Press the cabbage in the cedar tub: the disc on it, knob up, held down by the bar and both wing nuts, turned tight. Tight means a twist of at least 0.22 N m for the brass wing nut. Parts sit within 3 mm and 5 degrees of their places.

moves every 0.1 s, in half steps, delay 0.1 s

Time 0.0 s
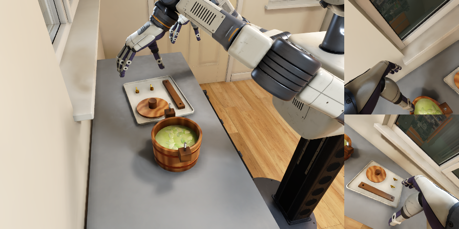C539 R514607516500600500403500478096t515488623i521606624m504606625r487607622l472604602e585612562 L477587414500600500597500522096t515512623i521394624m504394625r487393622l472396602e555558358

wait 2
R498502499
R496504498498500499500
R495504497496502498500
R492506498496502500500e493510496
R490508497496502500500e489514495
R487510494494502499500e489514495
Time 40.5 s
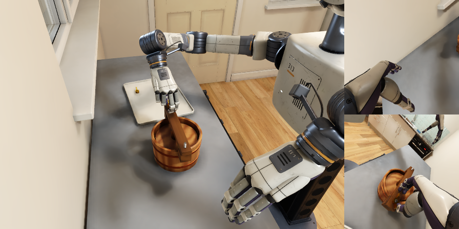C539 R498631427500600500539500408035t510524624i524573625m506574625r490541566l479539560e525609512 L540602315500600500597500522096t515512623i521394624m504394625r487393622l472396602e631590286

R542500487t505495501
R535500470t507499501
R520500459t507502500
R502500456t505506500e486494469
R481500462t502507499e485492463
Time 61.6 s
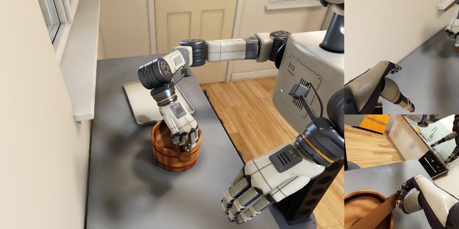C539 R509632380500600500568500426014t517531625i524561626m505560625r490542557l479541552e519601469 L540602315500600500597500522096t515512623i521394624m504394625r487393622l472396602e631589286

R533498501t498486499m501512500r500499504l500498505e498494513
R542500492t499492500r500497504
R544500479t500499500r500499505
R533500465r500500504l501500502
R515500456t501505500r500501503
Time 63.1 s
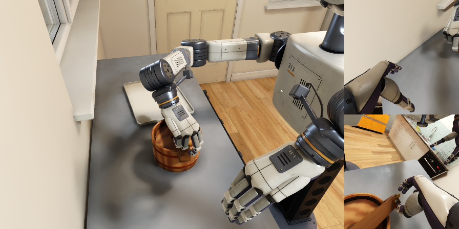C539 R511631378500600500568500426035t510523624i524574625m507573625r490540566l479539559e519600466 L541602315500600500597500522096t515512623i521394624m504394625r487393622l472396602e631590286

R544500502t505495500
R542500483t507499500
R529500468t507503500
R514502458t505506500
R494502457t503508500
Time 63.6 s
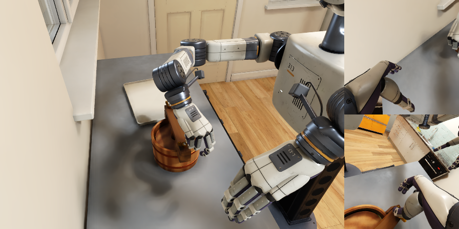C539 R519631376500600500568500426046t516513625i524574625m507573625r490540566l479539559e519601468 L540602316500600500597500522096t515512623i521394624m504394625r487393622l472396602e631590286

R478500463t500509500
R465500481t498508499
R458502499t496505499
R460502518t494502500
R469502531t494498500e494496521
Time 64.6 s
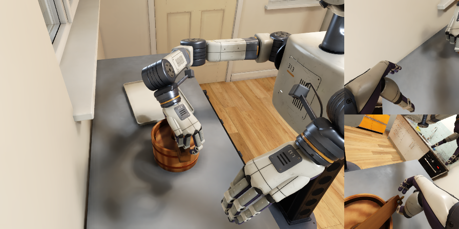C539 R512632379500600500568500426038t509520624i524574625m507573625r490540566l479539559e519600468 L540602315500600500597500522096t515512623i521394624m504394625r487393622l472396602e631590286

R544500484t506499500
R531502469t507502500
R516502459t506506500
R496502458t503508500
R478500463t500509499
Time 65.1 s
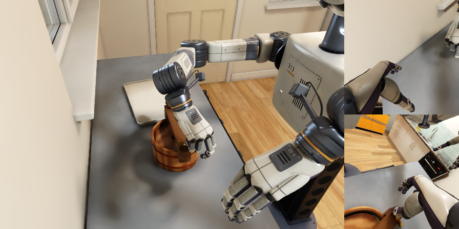C539 R519632373500600500568500426044t518514625i524574625m507573625r490540566l479539559e519601466 L540602316500600500597500522096t515512623i521394624m504394625r487393622l472396602e631590286

R464500478t498508499
R457500497t496505499
R460502518t495501500
R471502532t495498500e493498523
R489502541t496496500e491500540
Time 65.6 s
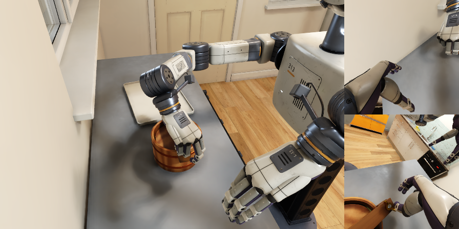C539 R511632372500600500568500426032t517527624i524574625m507573625r490540566l479539559e521600460 L541602315500600500597500522096t515512623i521394624m504394625r487393622l472396602e631590286

R506502543t497494501e491502549
R524502537t499493501
R538502523t502493501
R545500504t504495501
R545500486t506498501
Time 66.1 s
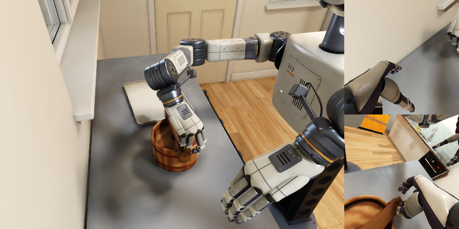C539 R514632380500600500568500426041t509518624i524574625m507573625r490540566l479539559e519601470 L540602316500600500597500522096t515512623i521394624m504394625r487393622l472396602e631590286

R531500469t507502500
R517502457t506505500
R497502456t503507499
R480502463t500508499
R464500478t498508499
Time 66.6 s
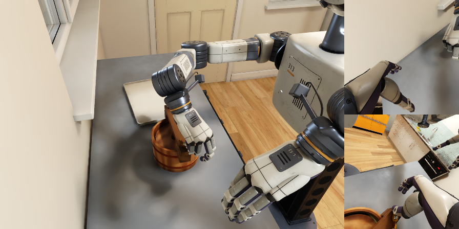C539 R518632372500600500568500426042t519517625i524574625m507573625r490540566l479539559e520601464 L541602316500600500597500522096t515512623i521394624m504394625r487393622l472396602e631590286

R458500495t496505500
R461502516t495502500e498494504
R469502531t495499500e494496521
R486502542t495496500e491502540
R505502545t497494501e492506547
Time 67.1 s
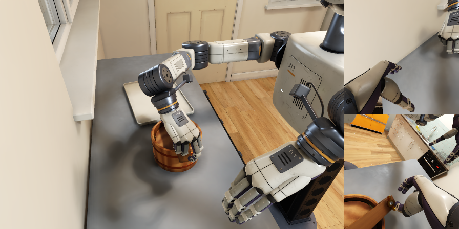C539 R510632373500600500568500426031t515527623i524574625m507573625r490540566l479539559e520600461 L541602315500600500597500522096t515512623i521394624m504394625r487393622l472396602e631590286

R522502537t499492501e493506546
R532502525t502493501
R526500511t504495501
R516500499t506498501
Rt506500500
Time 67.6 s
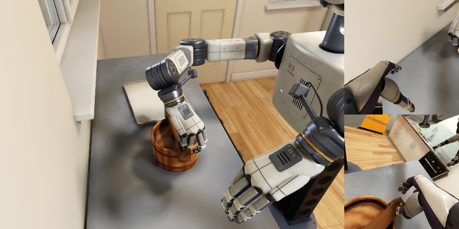C539 R514632380500600500568500426042t511517624i524574625m507573625r490540566l479539559e519601471 L540602316500600500597500522096t515512623i521394624m504394625r487393622l472396602e631590286

R504500497t506502500
Rt505504500
Rt505505500
Rt504505500
Rt503505500
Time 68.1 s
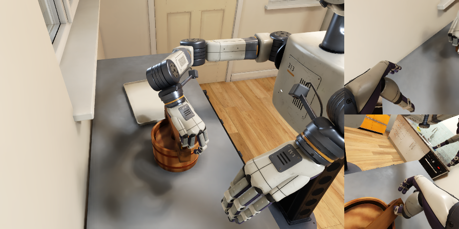C539 R515632379500600500568500426042t516517625i524574625m507573625r490540566l479539559e519601470 L540602315500600500597500522096t515512623i521394624m504394625r487393622l472396602e631590286

Rt502505499
Rt502505499
Rt502505499
Rt501505500
hold
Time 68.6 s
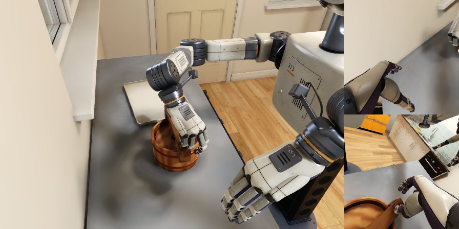C539 R515633379500600500568500426039t516520624i524574625m507573625r490540566l479539559e519601470 L540602315500600500597500522096t515512623i521394624m504394625r487393622l472396602e631590286

hold
hold
Rt500504499
R498500499500504500500t499502499i499491500m500496500
R493498501500510500500
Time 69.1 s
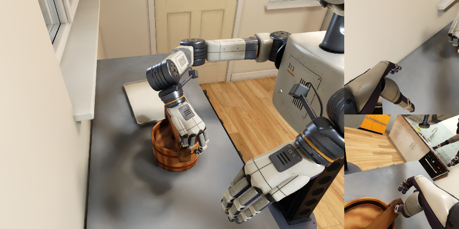C539 R515632379500600500568500426038t516520625i524573625m507573625r490540566l479539559e519601470 L540602316500600500597500522096t515512623i521394624m504394625r487393622l472396602e631590286

R489494504500516500500t499501500i500496500m500496500
R487494505500520500500t499499500i500498500m500496500
R487496505500520500500m500496500
R488496505500520500500t500508499i500497500m500498499
R490496506500520500500t500504500i500499500m500498500
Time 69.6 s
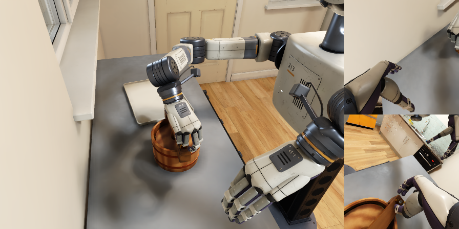C539 R512631380501600500555500417030t515521624i524565625m507566625r490540566l479539559e519601473 L541602315500600500597500522096t515512623i521394624m504394625r487393622l472396602e631590286

R493498501500520500500t500504500
R496500498500522500500t500503501
R499504497499530502500t500507499i500497499m500497499e500488527
R501506498499536502500t502520494i499490497m499491496r500500498l500500498
R501506498500538500500t500501500i500501501m500501501r500500501l500500501
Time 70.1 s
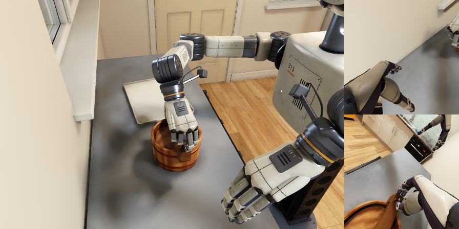C539 R510632380500600500535500406017t515531624i524562624m506563624r490540566l479539559e518599479 L541602315500600500597500522096t515512623i521394624m504394625r487393622l472396602e631590286

R501504498500546500500t500495502l500500501
R502502496500560500500t500493502
R502500496500572500500i500502500
R499498497500576500500t500499500e505450512
R500500496500576500500
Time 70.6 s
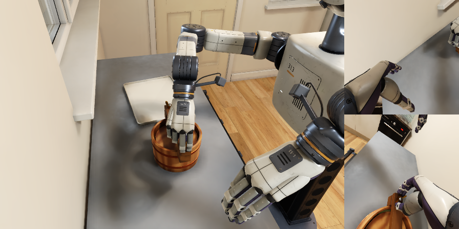C539 R510632380500600500484500401023t514527625i524565625m507566626r490540566l478539560e519593485 L540602315500600500597500522096t515512623i521394624m504394625r487393622l472396602e631590286

R500500496500576500500t501501500m500499499
R500500496500574500500
R499500497500566500500t502502500
R499500497500560500500e505472462
R499500497500558500500t503503500m499498500
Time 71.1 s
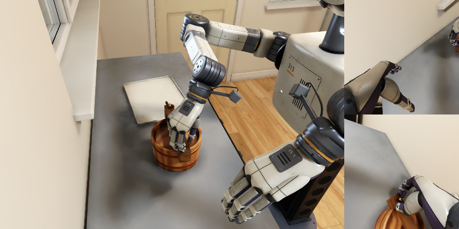C539 R510632379500600500428500430023t513527625i524565625m507566625r490540566l478539560e520583481 L540602315500600500597500522096t515512623i521394624m504394625r487393622l472396602e631590286

R497500496500562500500
R497500496500566500500t504503499
R497500496500564500500t505504499e511482441
R496500498501552498500t506505499m499497499
R498500499501536498500t508506499
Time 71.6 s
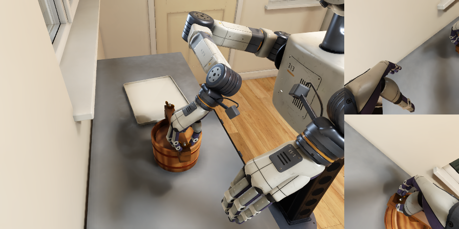C539 R510632379500600500403500478025t511526624i524565625m506566626r490540566l478539560e522578469 L541602315500600500597500522096t515512623i521394624m504394625r487393622l472396602e631590286

Rm499496498
Rt510507499
Rt511508499
R500500500500504500500t512508499
Rt513509499m499495498
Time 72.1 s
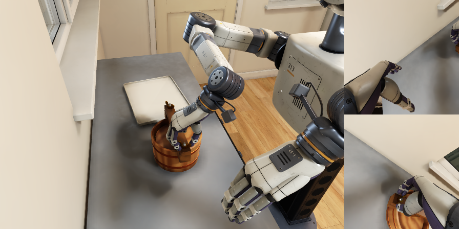C539 R509632379500600500401500488024t511526624i524565625m506566626r490540566l478539560e523577465 L541602316500600500597500522096t515512623i521394624m504394625r487393622l472396602e631590286

hold
Rt513509498
Rt513509498m499494498
R498500499500508500500t514510498
R498500499500518500500
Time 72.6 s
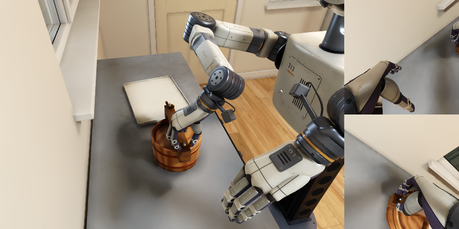C539 R509632379500600500401500489024t512527625i524565625m506566626r490540566l478539560e523577465 L541602316500600500597500522096t515512623i521394624m504394625r487393622l472396602e631590286

R498500499502528501500t514510497m499493498
R496500498502534501500t514511497
R496500498500536500500
R498500499500534500500t515512497m499492497
R500500500500528500500e509496473
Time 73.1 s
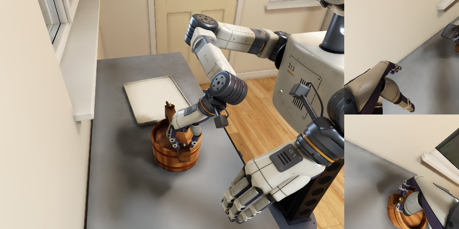C539 R509632379500600500401500513024t513527624i524565625m507567626r490540566l478539560e524578459 L541602315500600500597500522096t515512623i521394624m504394625r487393622l472396602e631590286

R500500500t516512497
R500500500500508500500m498490497
Rm498489496
R502500501t517511497m497488496
Rm497487496
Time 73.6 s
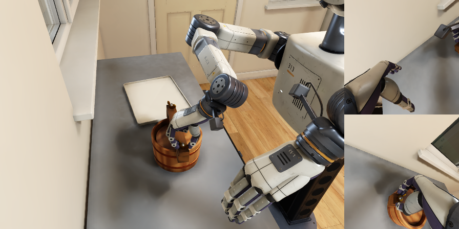C539 R508632379500600500402500521023t514529624i524565625m508568626r490540566l478539560e525577456 L540602315500600500597500522096t515512623i521394624m504394625r487393622l472396602e631590286

Rm497487495
Rm497486495
hold
Rt517511496m498485494
Rm498484494
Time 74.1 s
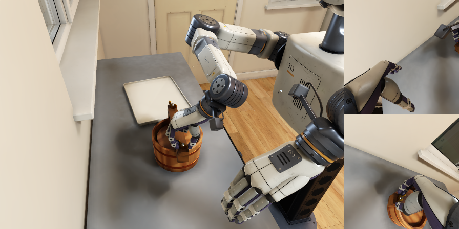C539 R508632379500600500402500521023t514529624i524565625m507568626r490540566l478539560e525577456 L540602315500600500597500522096t515512623i521394624m504394625r487393622l472396602e631590286

hold
Rm498483494
hold
Rm498483493
Rt517511497m498482493
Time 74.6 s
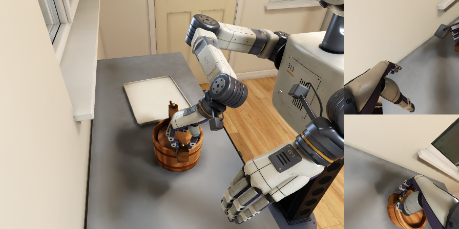C539 R508632379499600500402499521022t515529624i524565625m507567626r490540566l478539560e525577456 L540602315500600500597500522096t515512623i521394624m504394625r487393622l472396602e631590286

hold
hold
Rm498482492
hold
Rm499482492
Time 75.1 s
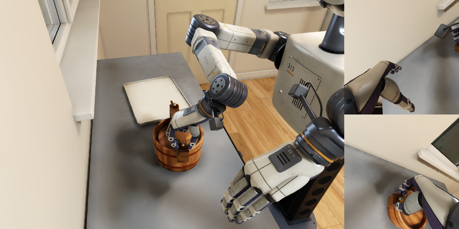C539 R508632379500600500402500521022t515528625i524565625m505566626r490540566l478539560e525577456 L540602315500600500597500522096t515512623i521394624m504394625r487393622l472396602e631590286

Rt516512496
Rm500482492
Rm499482492
hold
Rt514512496m498481492
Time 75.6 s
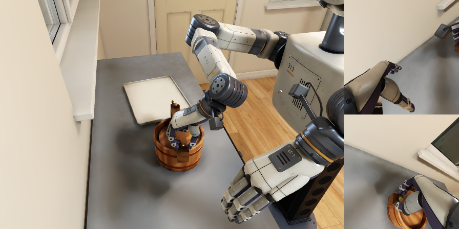C539 R508632379500600500402500521022t517528625i524565625m507566626r490540566l478539560e525577456 L540602316500600500597500522096t515512623i521394624m504394625r487393622l472396602e631590286

hold
hold
hold
Rt513513496m499482491
hold
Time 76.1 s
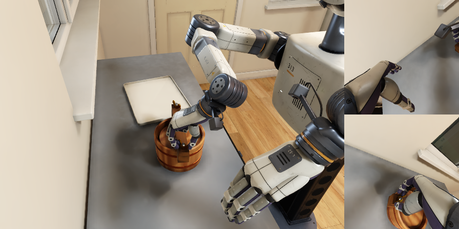C539 R508632379500600500402500521022t516528625i524565625m506565626r490540566l478539560e525577456 L540602315500600500597500522096t515512623i521394624m504394625r487393622l472396602e631590286

hold
hold
Rt512513496
Rt512514496
hold
